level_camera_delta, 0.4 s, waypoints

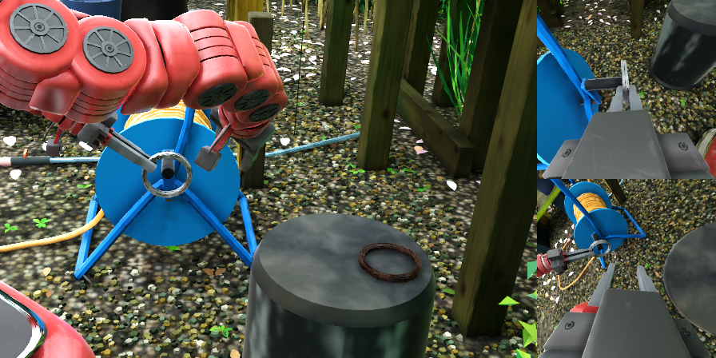R -29 398 873, -10 71 70, 79 49 -38, 38. L -193 514 1063, 78 61 11, 14 -1 -99, 9. Camera 857, 3 45 89, 100 -6 0

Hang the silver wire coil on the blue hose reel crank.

R500500500500500500500 L495515535500500500491
